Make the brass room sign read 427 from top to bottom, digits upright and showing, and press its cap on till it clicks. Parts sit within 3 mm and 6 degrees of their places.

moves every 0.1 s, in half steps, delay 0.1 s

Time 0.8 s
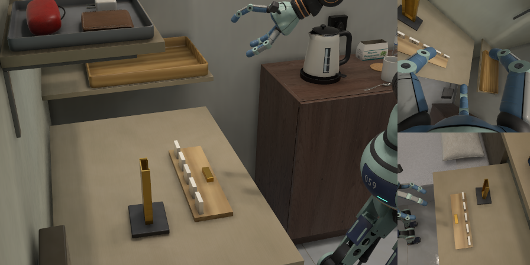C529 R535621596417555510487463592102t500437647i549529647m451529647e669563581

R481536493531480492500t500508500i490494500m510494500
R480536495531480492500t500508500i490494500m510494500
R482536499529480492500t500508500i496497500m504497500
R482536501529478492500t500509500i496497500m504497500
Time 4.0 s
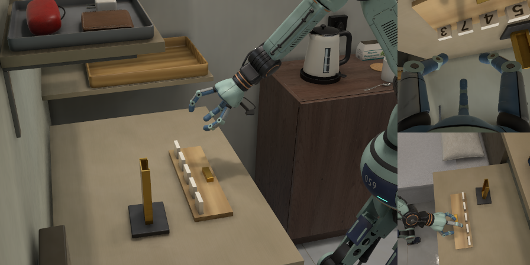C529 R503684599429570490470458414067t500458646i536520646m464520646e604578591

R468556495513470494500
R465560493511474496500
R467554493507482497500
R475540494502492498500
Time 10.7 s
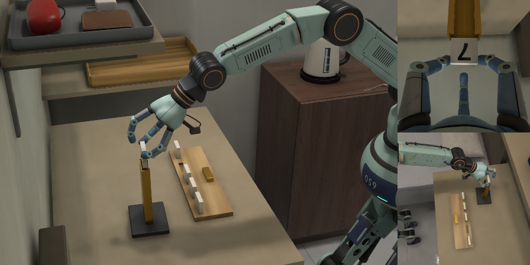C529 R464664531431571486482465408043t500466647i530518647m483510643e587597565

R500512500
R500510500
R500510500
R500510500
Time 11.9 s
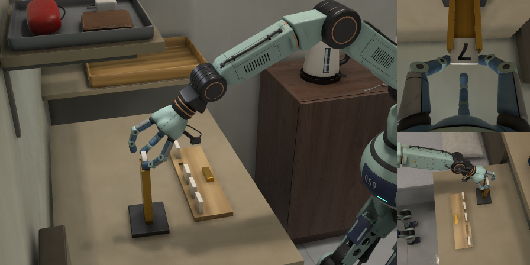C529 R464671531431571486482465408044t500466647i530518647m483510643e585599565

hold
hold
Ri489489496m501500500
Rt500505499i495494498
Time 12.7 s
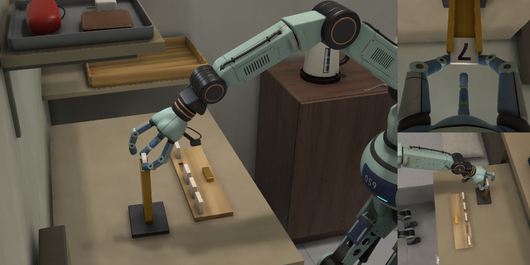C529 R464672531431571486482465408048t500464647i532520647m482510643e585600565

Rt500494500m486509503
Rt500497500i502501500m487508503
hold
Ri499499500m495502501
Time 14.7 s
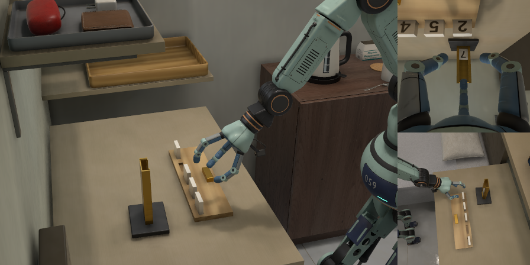C529 R509691542432571481487464408068t500458647i537521647m464521647e604580570

R480548495
R486526496
R494510499
hold
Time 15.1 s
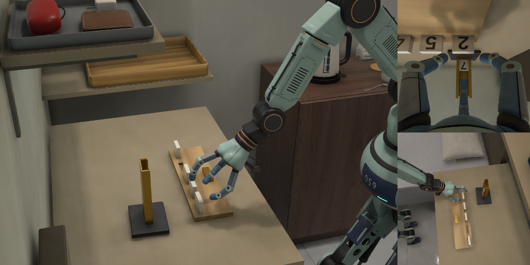C529 R505702541433572482487465407068t500458647i537521647m464521647e595588567

hold
R500502500
R492510499
R482520497
R478528497
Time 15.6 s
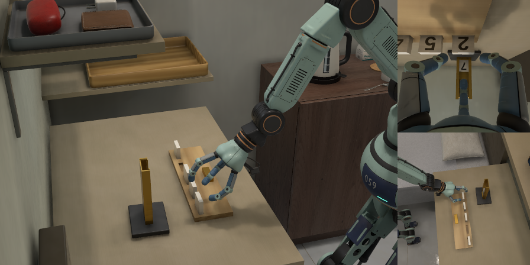C529 R504704541433572482487465407068t500458647i537521647m464521647e593590567

R477528495
R482522495
R488516496
R494508499
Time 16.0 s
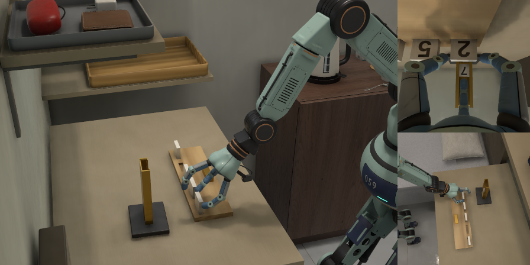C529 R499709540433572482487465407068t500458647i537521647m464521647e589594566

hold
R500500500
hold
Rt500507500i494496500m505497500
Rt500503499i497498499m502499499
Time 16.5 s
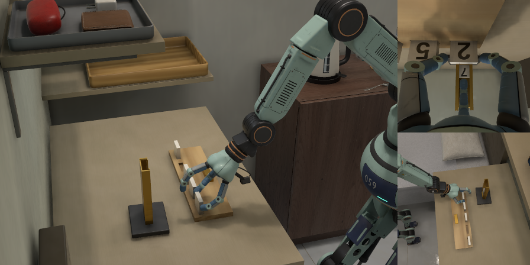C529 R499710540433572482487465407066t500459647i536521647m465520647e589595566

Rt500508498i490494498m509495498
Rt500506500i495497500m504498500
Rt500501500i499500500m503498501
Rt500498500i502500500m502499501
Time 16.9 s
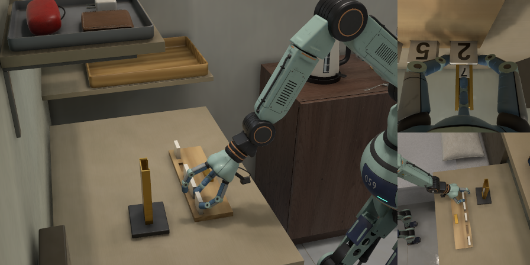C529 R499710540433572482487465407055t500464647i531519647m470517646e589595566

Rt500504499i495496498m503498499
Rt500511497i487491496m511494496
Rt500517495i480488493m517490493
Rt500516495i480487493m515491494
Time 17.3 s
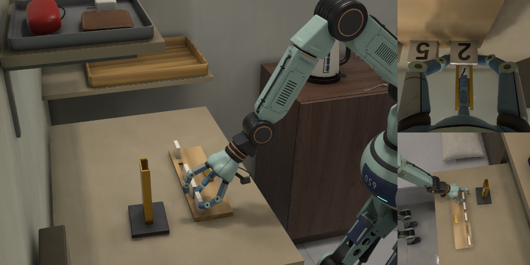C529 R499710540433572482487465407046t500466646i528519646m479512643e589595566

R500498500t500517495i481485492m510494496
R500484498i483484493m504498499
R498468498
R496452497498502502500t500515496i485483493m499501501
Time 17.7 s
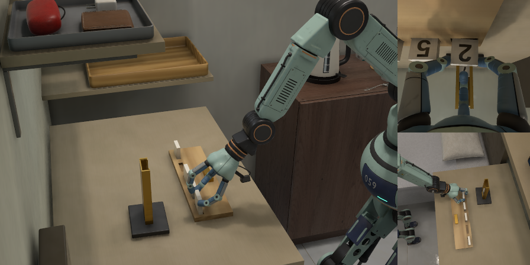C529 R499706540433572482487465407037t500467646i525522646m489507640e590593566

R494438499t500513497i490481495m497502502
R484422498496500501500t500511497i494482496m495503502
R475414494t500510497i496483496m494503502
R461408490496500497500t500509497i496485497m494503502
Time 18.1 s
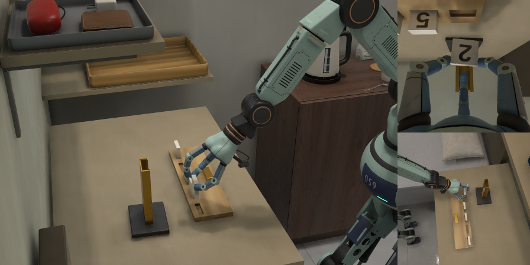C529 R496693540432571481487463408040t500466647i526520646m486509641e595587568

R451406489497500495500t500508498i495487497
R445404488499500496500t500511497i490485496m500500501
R443406486t500514495i486484493m505497498
R438410483502504498500t500516495i484483493m507496497
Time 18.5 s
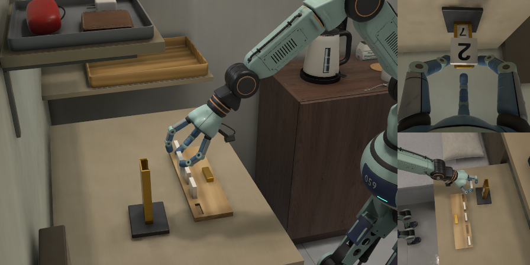C529 R484670536434573480486462408043t500465647i529518647m483510643e599584570

R430420482504506501500t500515495i485484493m505497498
R422446479503508505500t500514496i486483494m501499500
R422474479503508505500t500513496i488483494m498501501
R441504485t500512496i490484494m497502501
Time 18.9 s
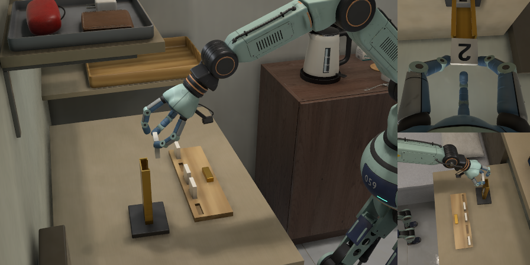C529 R468657532433573486481465408040t500466646i528519646m487508641e590593567

R469524491t500511497i491485495m497502501
R488520496m497502501
R498506500i490484495m499501500
R500500500500500502500t500513496i488483494m501499499
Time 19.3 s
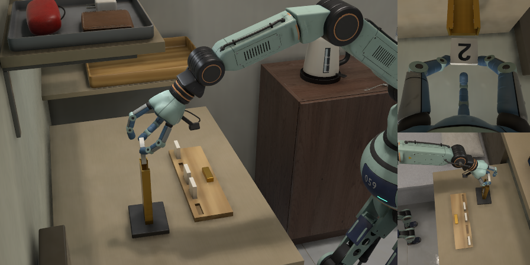C529 R464661531432572487481465408042t500466646i529519646m484509642e587598565

Rt500514496m503498499
Ri487482493
hold
R502502500502500502500i487483494
R502506500502498502500t500513496i489483494m499501500
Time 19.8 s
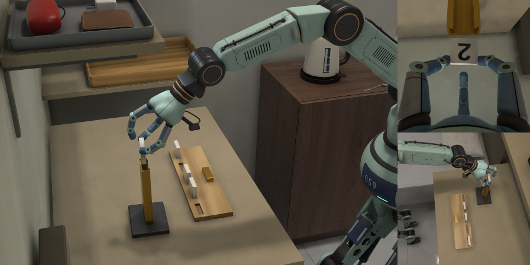C529 R464661531432572487481465408040t500466646i529518646m486508641e587597565

R502510500502496502500i490484495m498501501
R502510500t500512496
R502510500502498502500m498501501
R502510500502498502500m499501500
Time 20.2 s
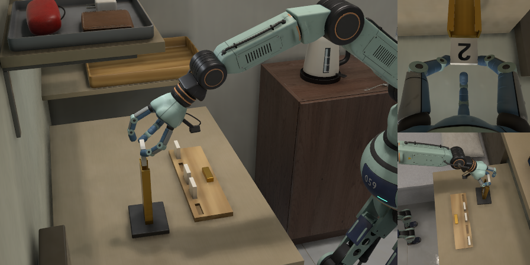C529 R464663531431571486484466408042t500466646i529518646m485509642e587597566

R502510500
R502510500t500514496i488483494m502499499
R500510500t500516495i486482493m503498499
R500510500m504498498
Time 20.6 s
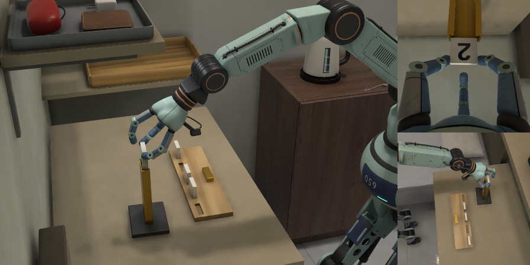C529 R465665531430570486485466407042t500465646i529518646m484509642e587597565

R500510500
R500508500t500515496i487482493m501500500
R500508500t500514496i488483494m498501501
R500510500
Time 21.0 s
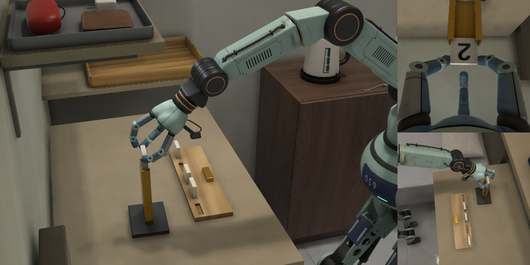C529 R464667531430570486485466407040t500466646i529518646m487508641e587598565

R500510500t500513496i489484494m497501501
R500510500i490484495
R500510500
R500510500i489483494m500500501
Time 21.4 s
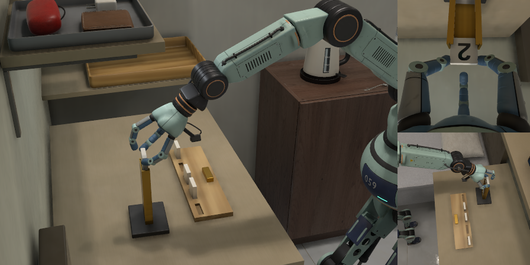C529 R464669531430570486485466407041t500466646i529518646m485508641e586598565

R500510500t500514496i488483494m501500500
R500510500
R502510500
R502508500
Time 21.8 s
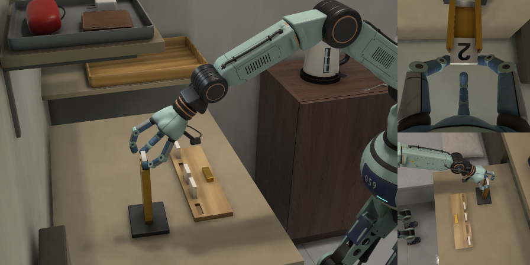C529 R464671531430570486485466407041t500466646i529518647m485509642e586599565

R500506500t500513496i489484494
hold
Rm499500500
hold
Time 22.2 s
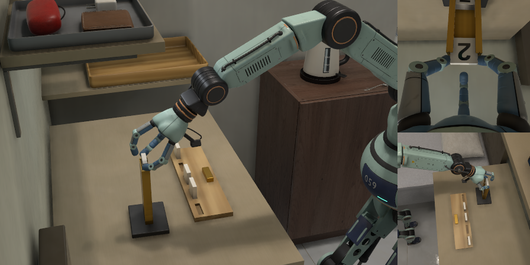C529 R464672531430570486485466407041t500466646i529518647m485509642e585599565

Rt500510497i492488496
Rt500503499i497496499m501500500
Rt500499500i501500500m500501500
Rt500497500i502501500m498502500
Rt500495500i504502500m495503501
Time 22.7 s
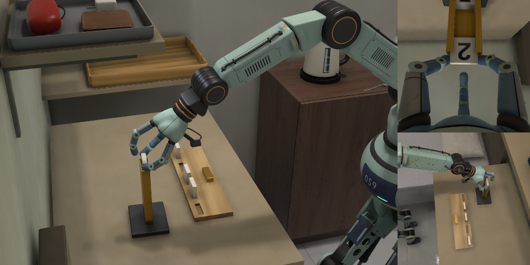C529 R464672531430570486485466407045t500463647i531519647m485509642e585599565

Rt500492500i507503500m484509503
Rt500494500m483509504
Rt500498500i502500500m485508503
Rt500501500m491505502
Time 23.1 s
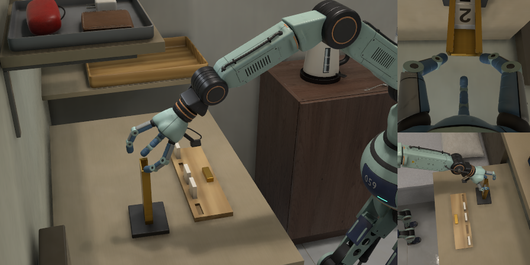C529 R464672531430570486485466407065t500457647i537522647m469518645e585599565

hold
R500496500
R500482500
R503468505
